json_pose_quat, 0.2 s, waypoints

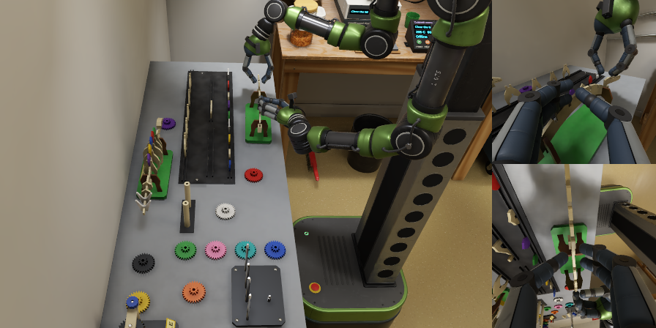R 406 -282 983, -10 31 -94, -99 -1 11, 16, tips 0 -17 145, 12 16 147, -12 16 146. L 397 -148 988, 67 -74 -8, -74 -65 -17, 3, tips 0 11 146, 12 -10 147, -12 -9 147. Base. Camera 549 1067 1945, -6 -69 -72, -100 4 5
{"right": {"position": [0.406, -0.282, 0.983], "rotation": [0.074, -0.696, 0.698, 0.150], "gripper": 0.016, "thumb": [0.000, -0.017, 0.145], "index": [0.012, 0.016, 0.147], "middle": [-0.012, 0.016, 0.146]}, "left": {"position": [0.397, -0.148, 0.988], "rotation": [0.219, 0.643, -0.354, 0.643], "gripper": 0.003, "thumb": [0.000, 0.011, 0.146], "index": [0.012, -0.010, 0.147], "middle": [-0.012, -0.009, 0.147]}, "base": [0.000, 0.000, 0.000]}

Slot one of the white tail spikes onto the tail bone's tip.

{"right": {"position": [0.412, -0.274, 1.000], "rotation": [0.039, -0.810, 0.565, 0.151], "gripper": 0.032, "thumb": [0.000, -0.025, 0.145], "index": [0.012, 0.024, 0.147], "middle": [-0.012, 0.024, 0.147]}, "left": {"position": [0.396, -0.147, 0.983], "rotation": [0.213, 0.647, -0.352, 0.642], "thumb": [0.000, 0.010, 0.146], "index": [0.012, -0.009, 0.146]}}
